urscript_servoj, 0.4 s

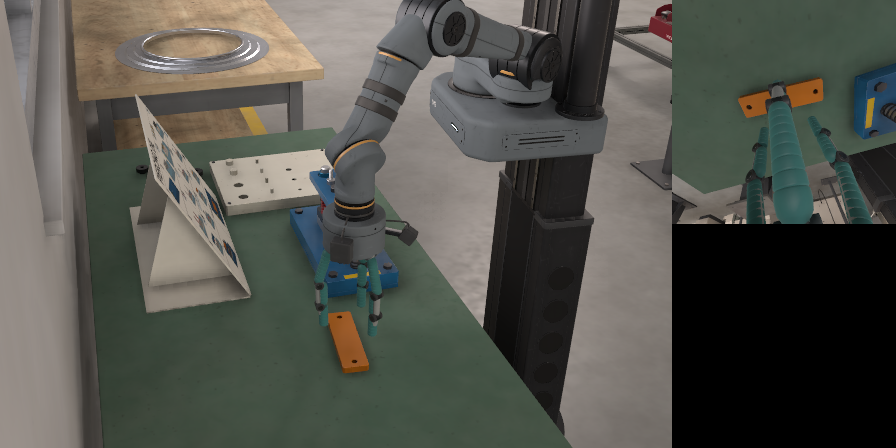R joints -92 60 60 86 -10 40 -8, 417 383 57, 0 0 -100, 49 -87 0, 82. Torso joints 854. Base. Camera 685 1518 879, -18 -86 -48, -98 20 1
servoj([-1.6021, 1.0457, 1.0454, 1.4954, -0.1772, 0.6974, -0.1354])
rq_move(91)
set_torso([0.854])
set_base([0.000, 0.000, 0.0000])

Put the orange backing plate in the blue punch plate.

servoj([-1.5954, 1.0352, 1.1226, 1.4700, -0.1604, 0.6363, -0.1152])
